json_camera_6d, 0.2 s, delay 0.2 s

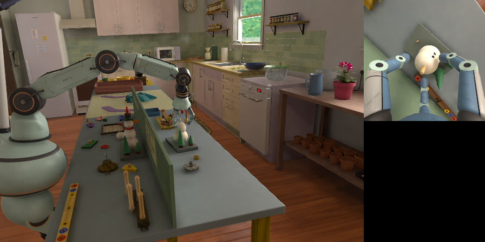R -8 4 1418, -5 85 52, 48 48 -74, 69, tips 0 -43 147, 37 21 147, -37 21 146. Base. Camera 554, -5 -95 -30
{"arm": {"position": [-0.008, 0.004, 1.418], "rotation": [0.876, -0.209, 0.434, 0.479, 0.479, -0.736], "gripper": 0.069, "thumb": [0.000, -0.043, 0.147], "index": [0.037, 0.021, 0.147], "middle": [-0.037, 0.021, 0.146]}, "base": [0.000, 0.000, 0.000]}

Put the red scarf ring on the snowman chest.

{"arm": {"position": [-0.010, -0.014, 1.412], "rotation": [0.876, -0.208, 0.435, 0.479, 0.479, -0.735], "gripper": 0.070, "thumb": [0.000, -0.043, 0.147], "index": [0.037, 0.021, 0.147], "middle": [-0.037, 0.022, 0.146]}, "base": [0.000, 0.000, 0.000]}
